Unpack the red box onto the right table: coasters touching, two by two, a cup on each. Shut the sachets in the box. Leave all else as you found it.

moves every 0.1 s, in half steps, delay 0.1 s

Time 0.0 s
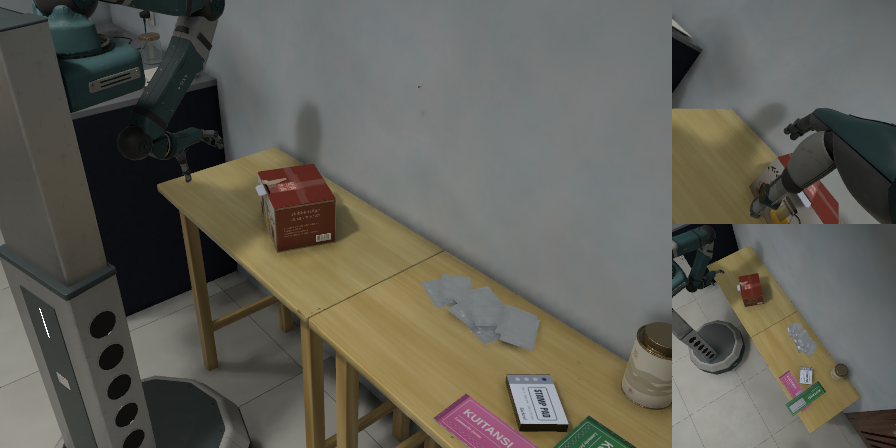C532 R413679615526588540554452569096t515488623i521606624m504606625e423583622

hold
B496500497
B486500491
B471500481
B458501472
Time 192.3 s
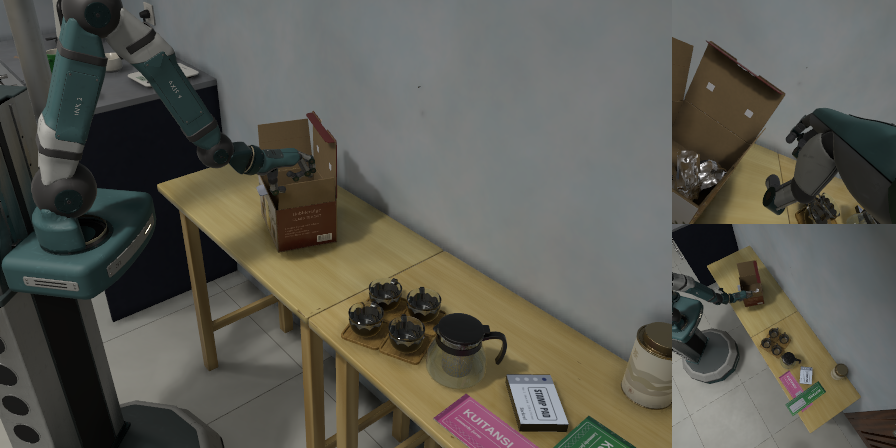C532 R476676577532590530587460529037t515511612i515582613m506544574e396565528

hold
hold
hold
hold
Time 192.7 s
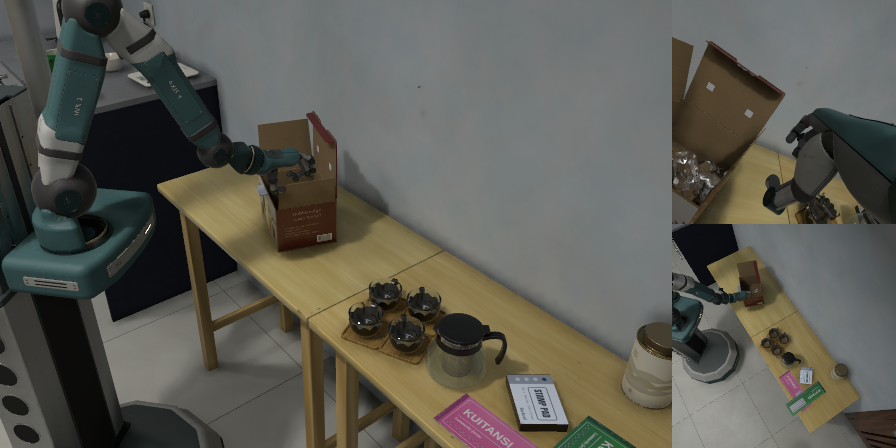C532 R476676577532590530587460529037t515511612i515582613m506544574e396565528

hold
hold
hold
hold
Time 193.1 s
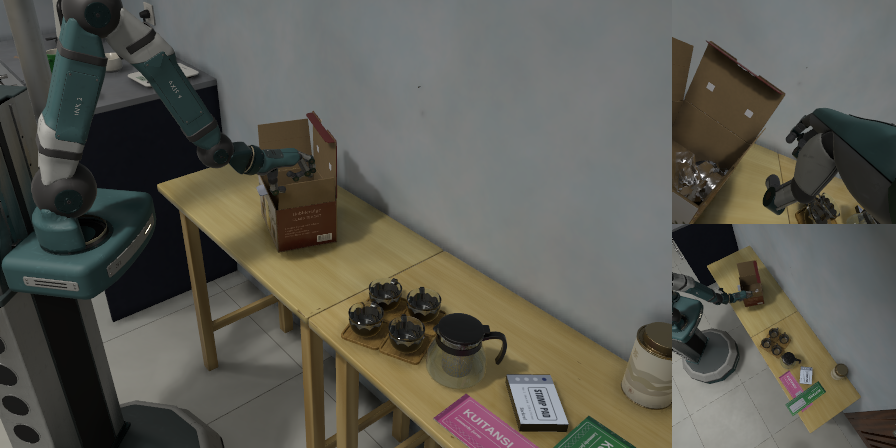C532 R476676577532590530587460529037t515511612i515582613m506544574e396565528

hold
hold
hold
hold
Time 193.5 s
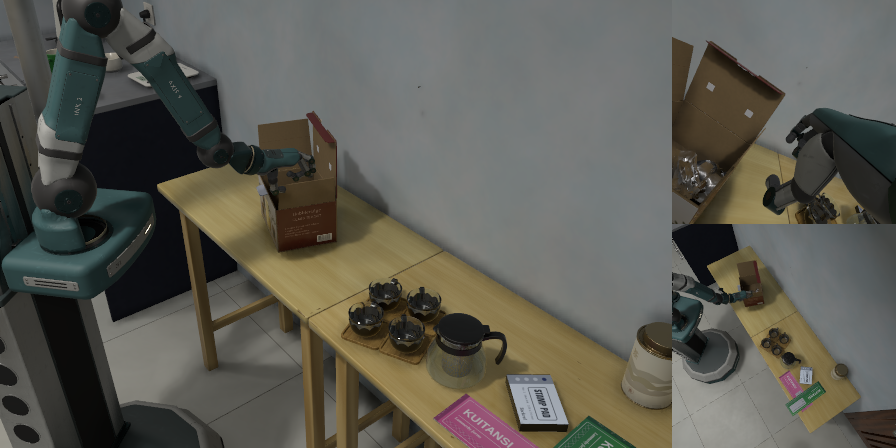C532 R476676577532590530587460529037t515511612i515582613m506544574e396565528

hold
hold
hold
hold
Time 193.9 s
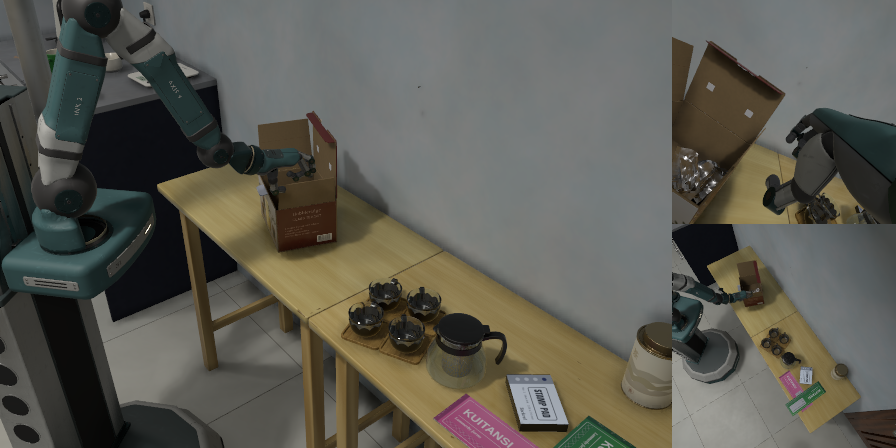C532 R476676577532590530587460529037t515511612i515582613m506544574e396565528

hold
hold
hold
hold
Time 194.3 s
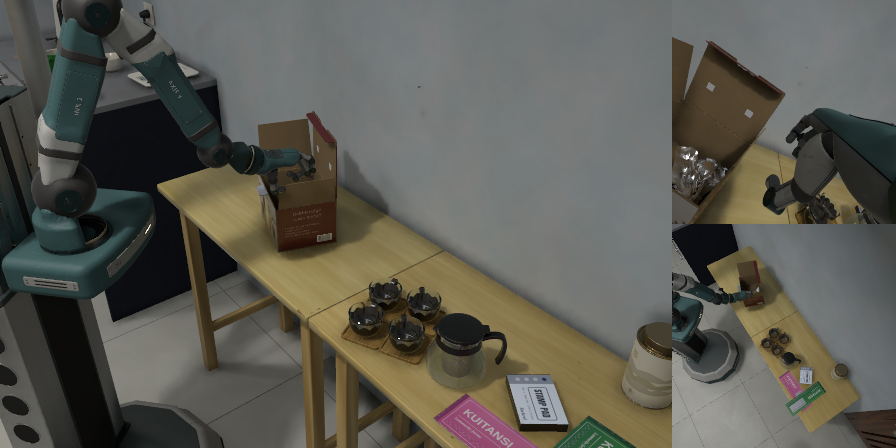C532 R476676577532590530587460529037t515511612i515582613m506544574e396565528

hold
hold
hold
hold
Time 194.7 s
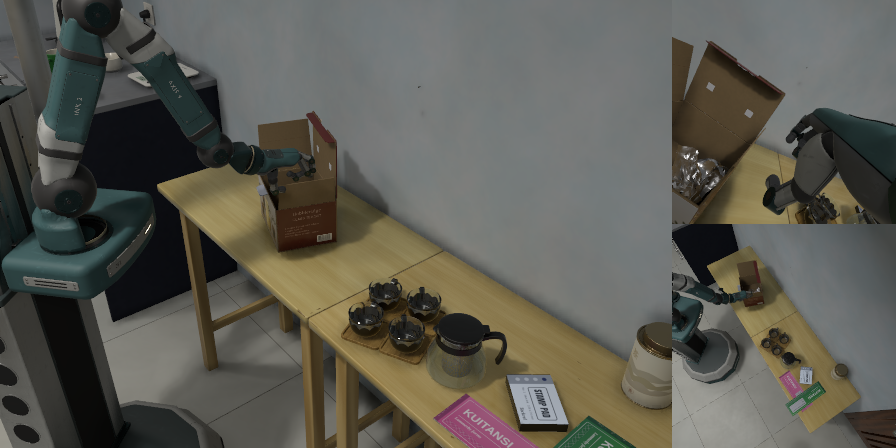C532 R476676577532590530587460529037t515511612i515582613m506544574e396565528

hold
hold
hold
hold
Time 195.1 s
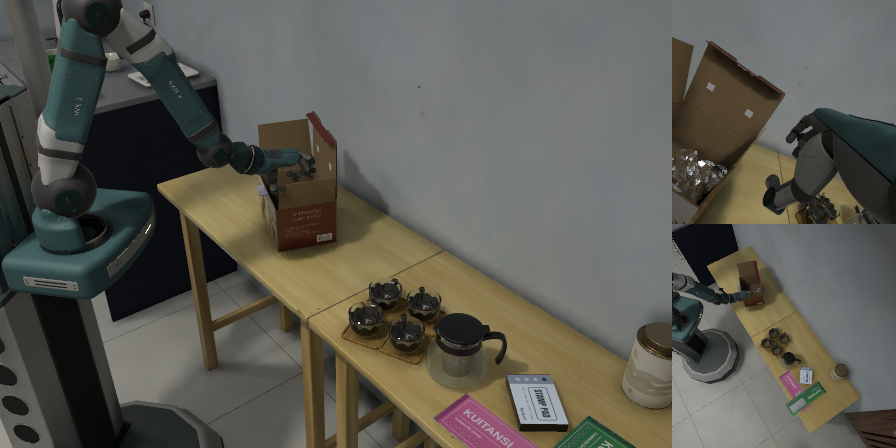C532 R476676577532590530587460529037t515511612i515582613m506544574e396565528

R500504502502500500500
R505520515504500500500
R507538531506498501500
R504538541508496503500
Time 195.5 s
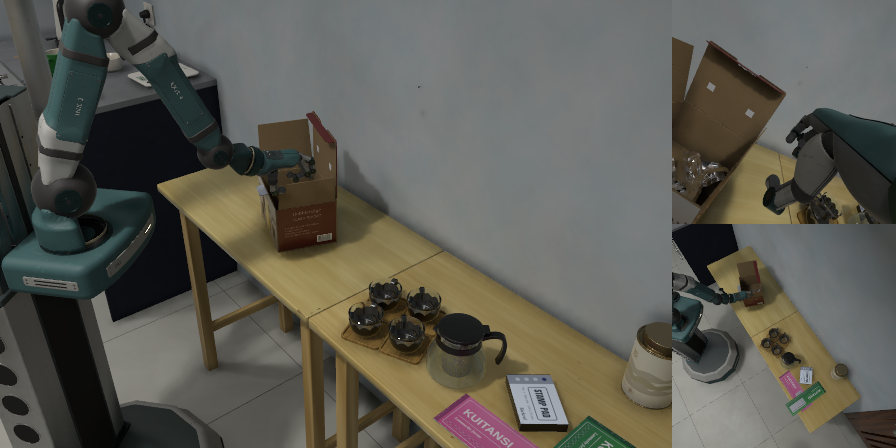C532 R476677578532590531587459529037t515511612i515582613m506544574e398566530

R498526544510496503500
R489508547510496503500
R485498547512496503500
R485498549512496503500
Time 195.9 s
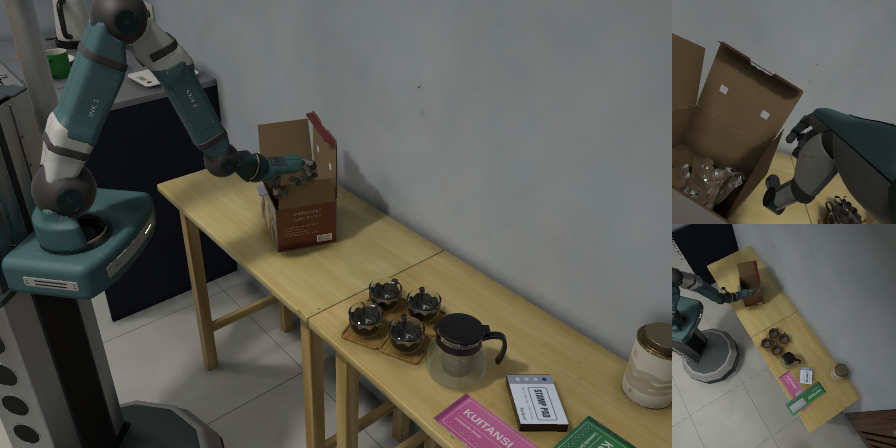C532 R476683588529588537587460529037t515511612i515582613m506544574e404570536

R483508549510494503500
R483518547510494503500
R485526545510496503500
R488534537510496503500
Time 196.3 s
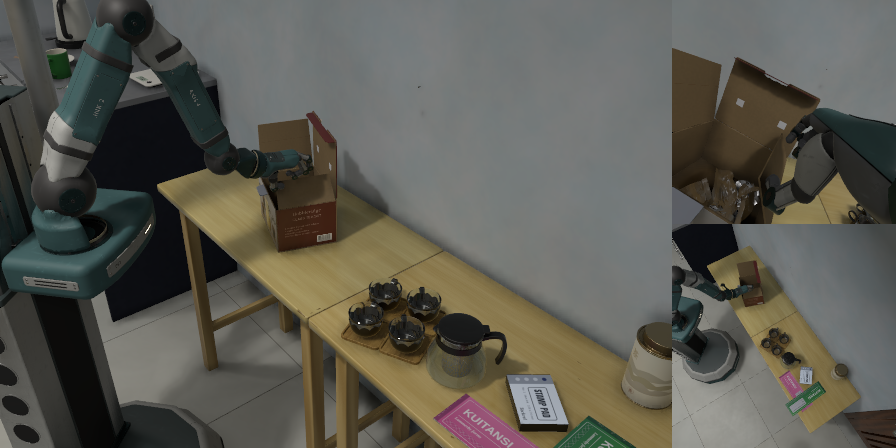C532 R473684598525586545587459529036t515511612i515582613m506544574e406572541

R489538531508496503500
R492536521
R495532514
R497520506502500500500
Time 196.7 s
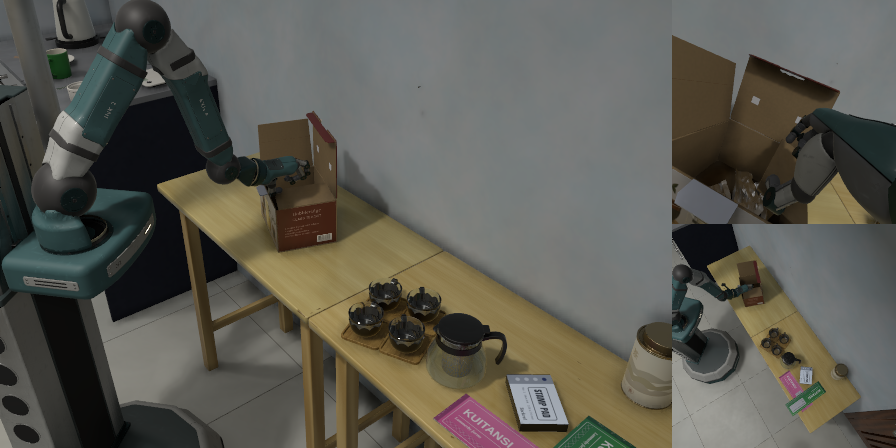C532 R471692604523584550587459528036t515511612i515582613m506544574e411578548

hold
hold
hold
Ri505494504m500497503
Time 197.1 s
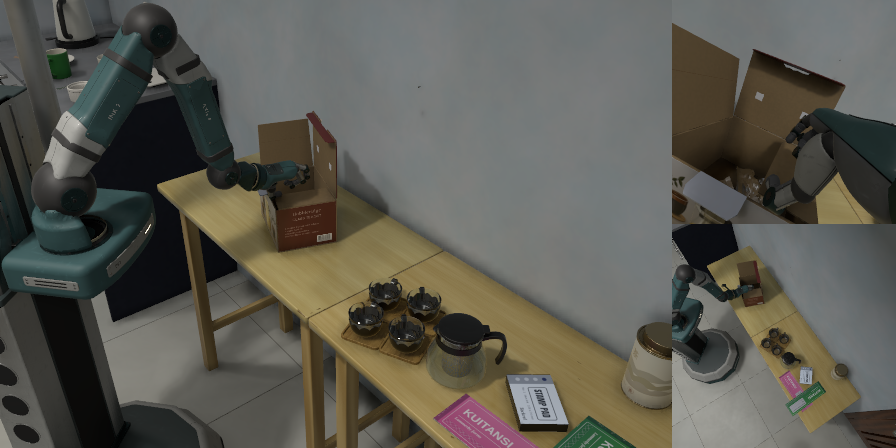C532 R470694605523583550587459528036t515512612i515582613m506544574e413580549

Rm499503508
Ri505507502m499503509
Ri504515501m499504509
Ri503515501m500505509
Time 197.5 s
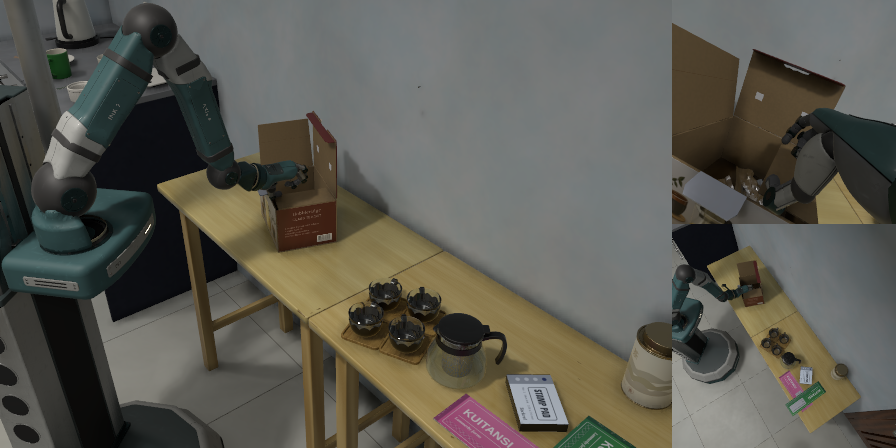C532 R470694605523583550587459528036t515512612i520580617m505545581e413580549

Ri502515499m500506509
Ri501515498m500507509
Ri501515497m500507509
Ri501515496m500508508
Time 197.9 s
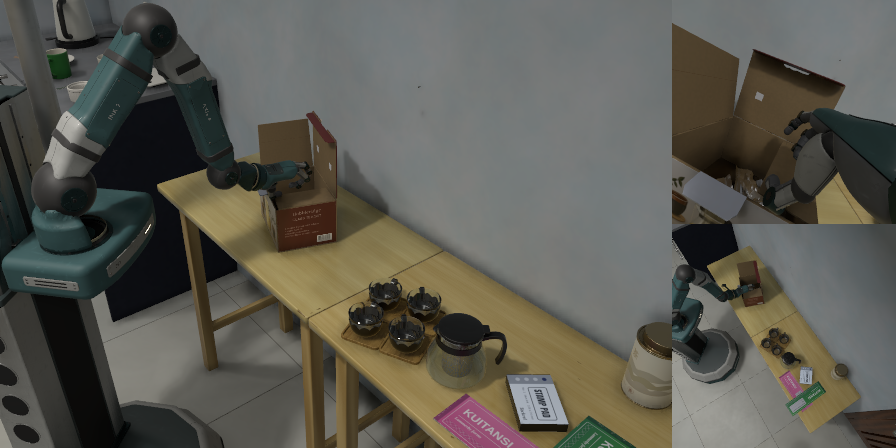C532 R470694605523583550587459528050t515511612i523601617m505552593e413580549

Ri501515494m500509508
Ri501515493m500510507
Ri501513493m500511507
Ri501510495m500511506
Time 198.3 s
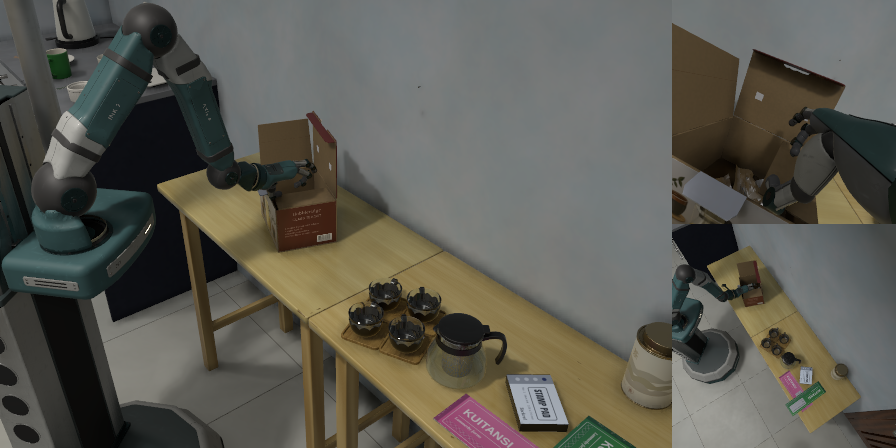C532 R470694605523583550587459528065t515511612i525620611m505562604e413580549

Ri501507496m500512505
R496492500500500502500i501505497m499513505
R484468496495498506500i500505498m499513504
R473440493497500514500m500514503
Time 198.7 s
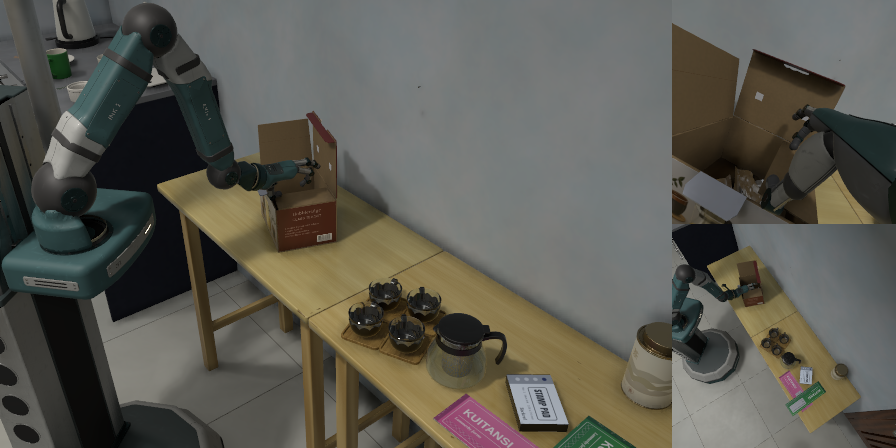C532 R470694605522584550587460528078t515511612i526631605m505577611e412579549

R460418494507510529500i500504498m500514502
R452406499516518544500i501505497m500513501
R449404505519524550500i501505497m500509502
R449402509521528552500i501504496m500507502
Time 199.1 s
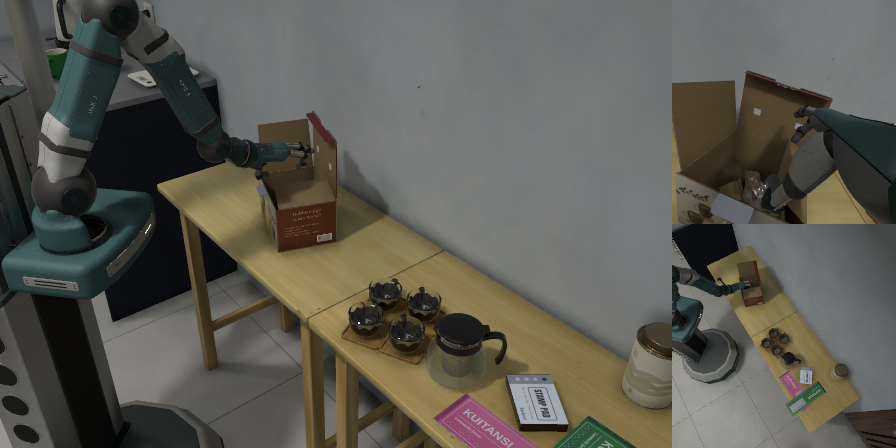C532 R462678604509584553595476522090t515511612i526637602m505595615e397567537

R458408514523534555500i500504496m500505502
R474418523525538555500m500505502
R495436534527542551500m500505502
R510450543527546549500m500505502
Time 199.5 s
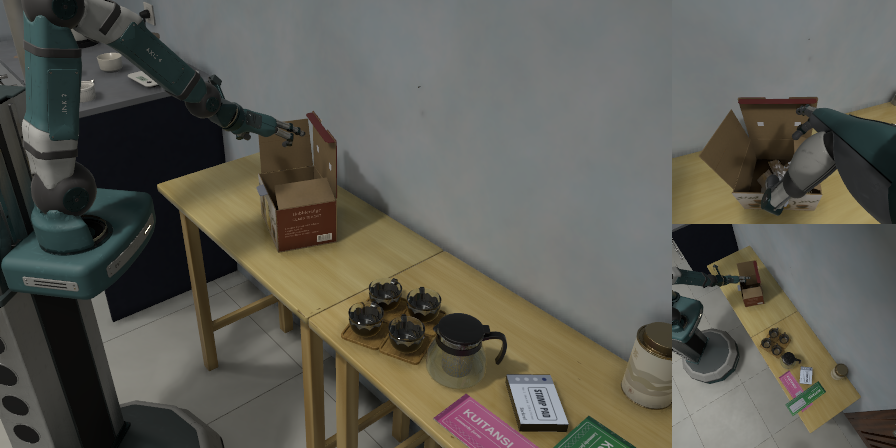C532 R453659608492574567599513497096t515511612i527643597m504603617e380561525

R515458546527548549500m500505501
R517458546527550549500m500505501
R515456546525552547500m500505501
R517458552523552547500m500505501
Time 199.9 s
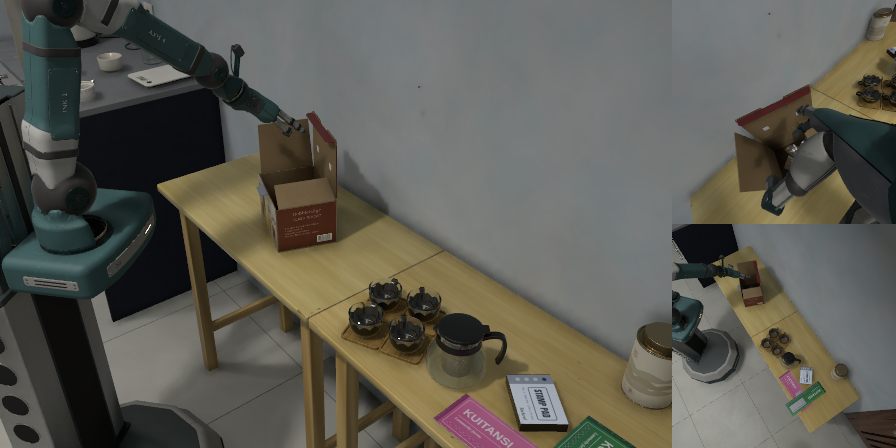C532 R456648617495557582582549471096t515511612i527644597m504610619e381561526

R520466564523554547500m500505501
R524478581524554545500m500505500
R526492597524556545500m500506500
R529500607522556542500m500506500
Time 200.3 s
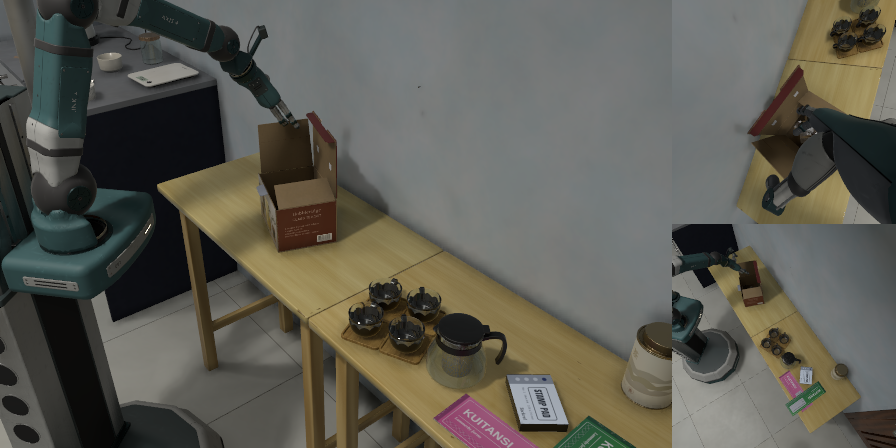C532 R461641631512543589546577456096t515511612i527644597m504617620e386563533

R529502613520556542500m500505500
R525504613516552538500m500505499
R509508609511536527500m500506499
R494516596504518517500m500506499
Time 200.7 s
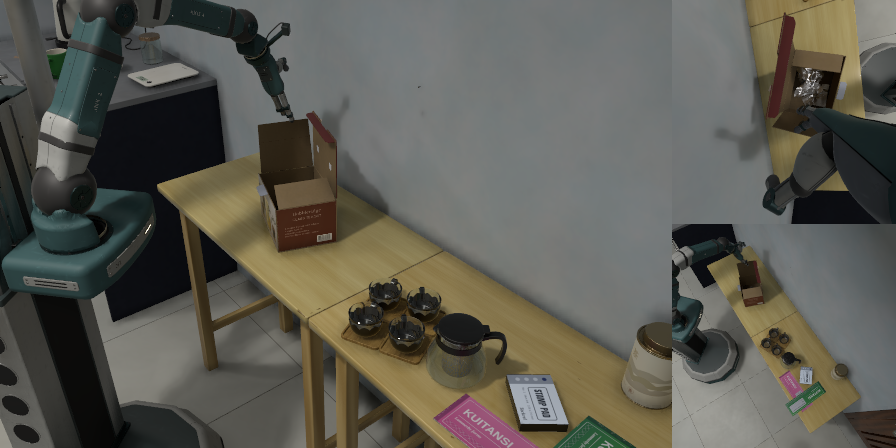C532 R468641654535539585503591458096t515511612i527644597m504624620e396573552

R494536564499506510500m500505499
R502546522497504506500m500505498
R517528474496506504500
R528504439496510504500m500502499
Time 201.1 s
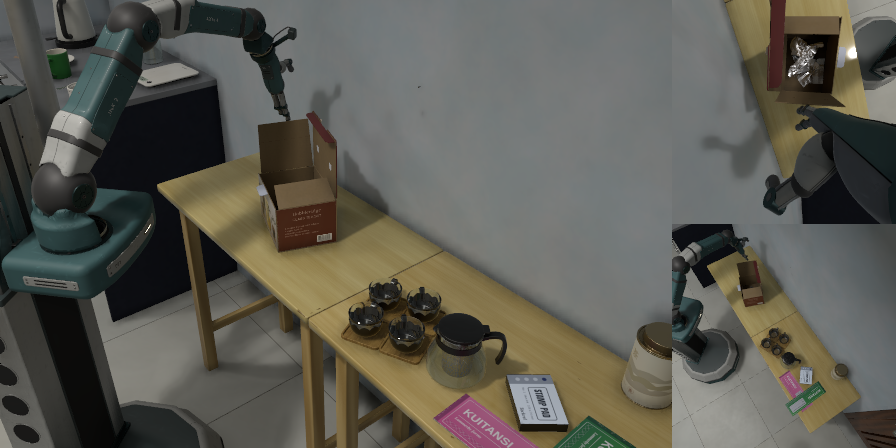C532 R468648667539542582490590458096t515511612i527644597m504631618e401583564

R538492423496512504500
R544494426493512505500
R545504428487514511500
R545516430480514516500
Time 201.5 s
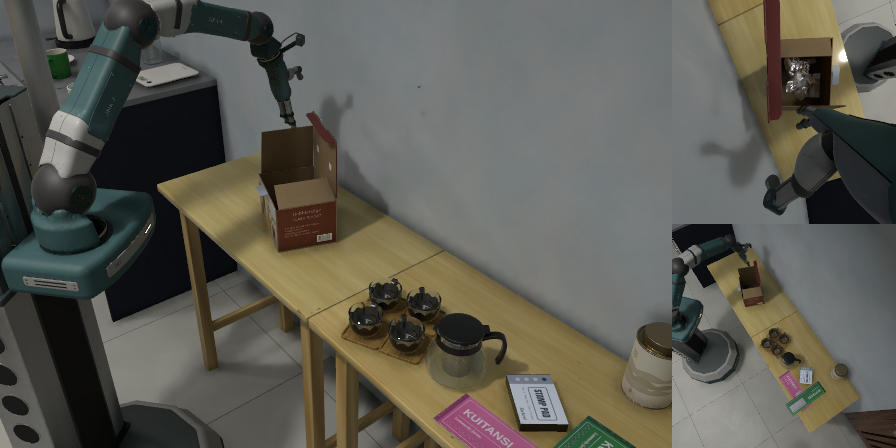C532 R475648654544546577484588456096t515511612i527644597m504633617e402579558

R543528432478512518500
R540540438478512518500
R538548444480512518500
R533552451484510515500
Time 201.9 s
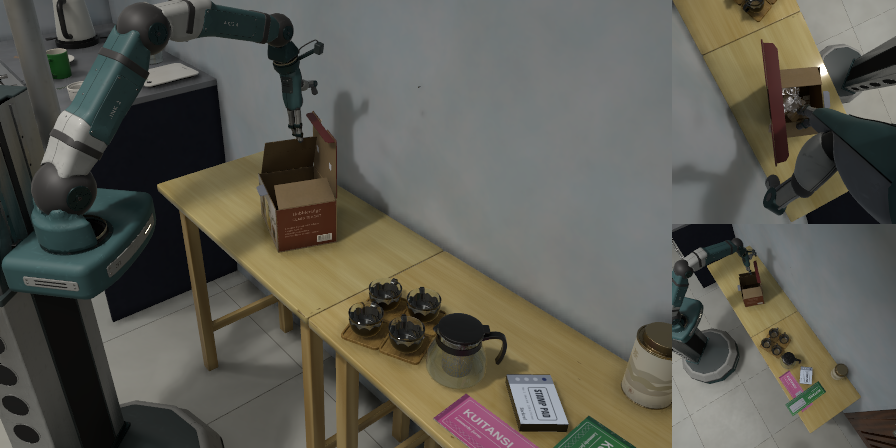C532 R483654639544562565470578446096t515511612i527644597m504633617e408582558

R526552458489508511500
R520548464491506507500
R513546467495506506500
R511540475
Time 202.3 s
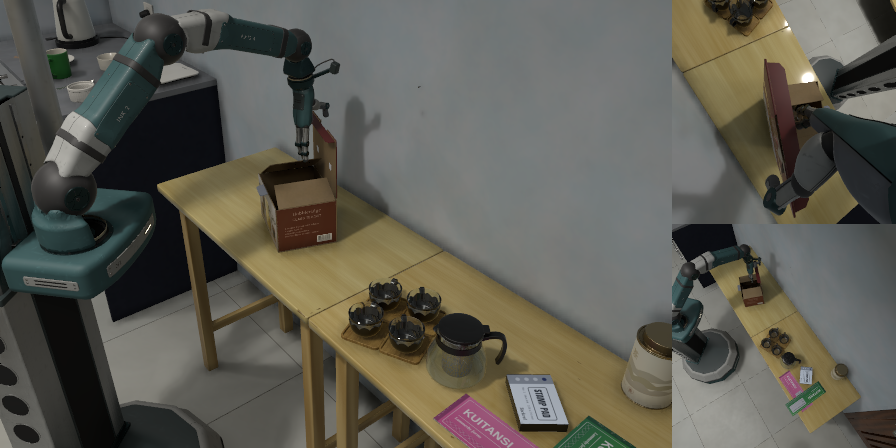C532 R489665630542571556460570441096t515511612i527644597m504633617e414587559

R505520486500502500500
hold
hold
R500500500
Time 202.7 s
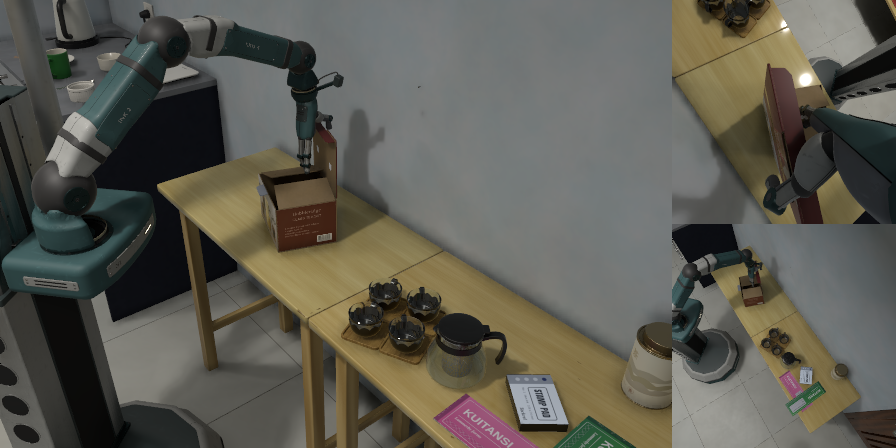C532 R490671627542572555458569441096t515511612i527644597m504633617e416588558

hold
hold
hold
R493500491511500489500
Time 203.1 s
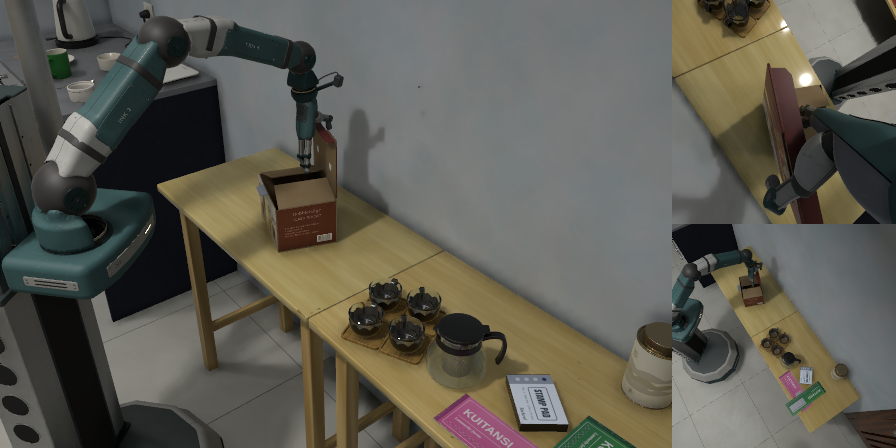C532 R490671627542572555458569441096t515511612i527644597m504633617e416588558

R488502483520500478500
R480504476525496472500
R478508480523490472500
R477512486519484472500
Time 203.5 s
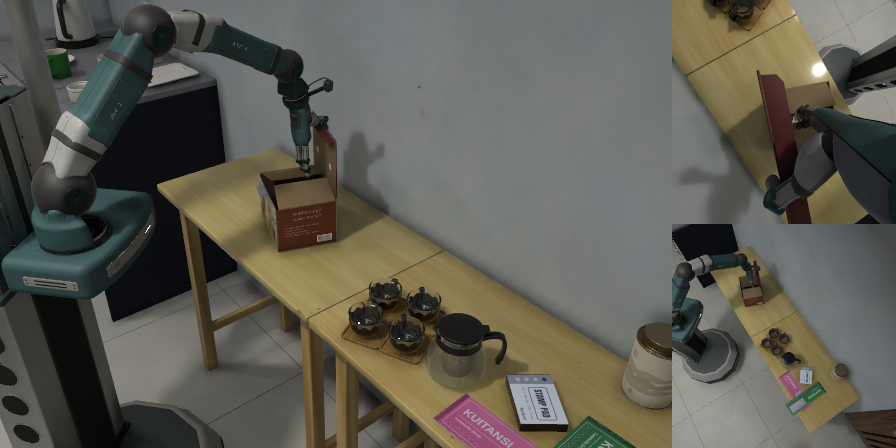C532 R489671624550559563468580449096t515511612i527644597m504633617e410580553

R477510488517482470500
R475510489515482469500
R475512491515482469500
R475514491513480469500
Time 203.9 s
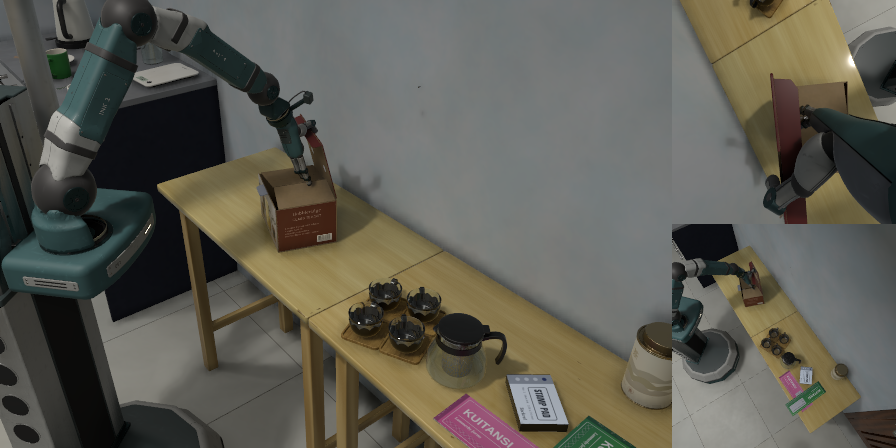C532 R484672622552539576492591458096t515511612i527644597m504633617e404574547

R477512492511482467500
R475508489511482467500
R475502491509484471500
R477496492499490488500
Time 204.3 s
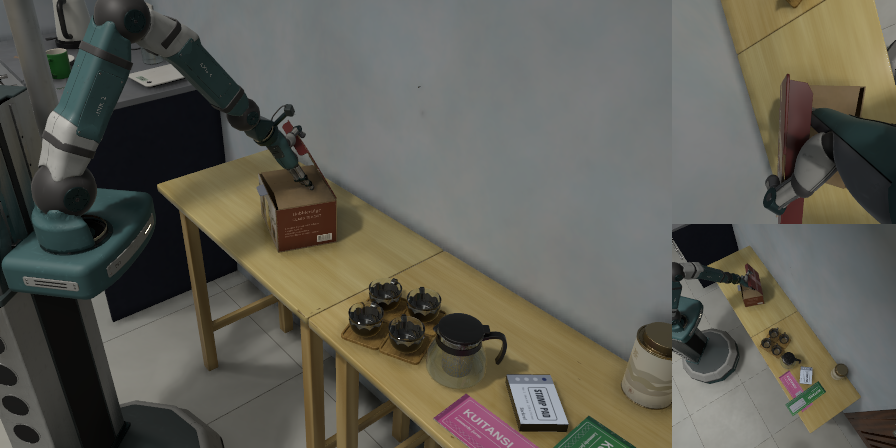C532 R479674620548520585519593467096t515511612i527644597m504633617e402572546

R481494492489496507500
R485496492482502522500
R489498493479504528500
R490500495477506532500
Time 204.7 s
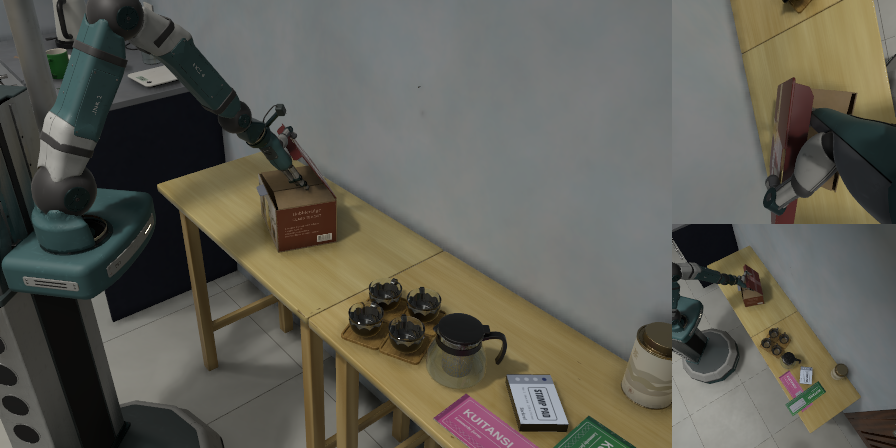C532 R474674619544525586520591463096t515511612i527644597m504633617e399570544

R490500495477508532500
R488500495477508532500
R484502494477508530500
R481504492475508530500
